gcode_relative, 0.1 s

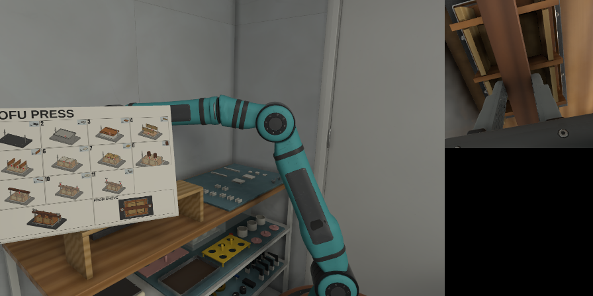R 653 501 144, -4 2 -100, -99 -15 4, 32. Base. Camera -340 890 489, 73 -65 -22, -66 -75 1

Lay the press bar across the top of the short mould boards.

G91 G1 X-0.2 Y0.5 Z-2.2 A-0.5 B-0.3 C0.0 S22.9
